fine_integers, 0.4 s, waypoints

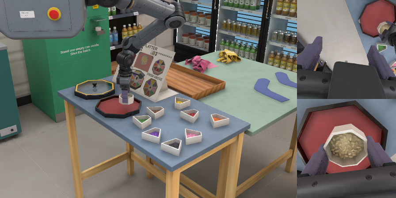R 269 -314 928, 0 0 -100, -99 17 0, 73. L 314 -63 1288, 0 0 -100, 0 -100 0, 94. Base. Camera -1350 -278 1674, 90 -9 -42, -10 -100 0
26933,-31412,92839,-20227,24024,-33,7322,31436,-6311,128801,-31409,1,-2,9400,0,0,0

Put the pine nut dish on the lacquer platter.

29959,-27283,91340,-19793,24387,-38,6322,31437,-6303,128800,-31420,0,2,9400,3,15,-1
